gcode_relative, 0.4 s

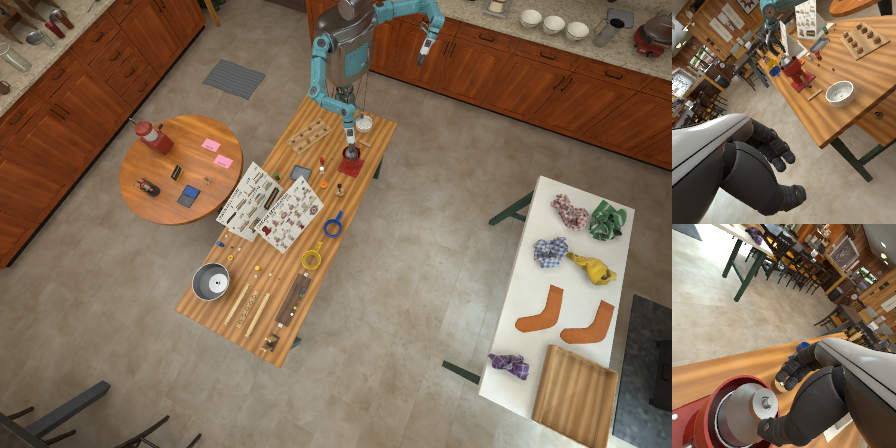R 651 -449 244, 0 0 -100, 83 -56 0, 48, tips 15 15 125, 24 78 125, 6 78 125. L 475 262 336, 0 0 -100, -50 87 0, 28, tips 15 -26 124, 24 -68 125, 6 -68 125. Base. Camera 1426 -1092 1762, -27 16 -95, 60 80 -3

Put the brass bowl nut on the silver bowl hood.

T1 G91 G1 X-50.9 Y-46.5 Z27.5 A0.1 B0.1 C-4.9 S47.8
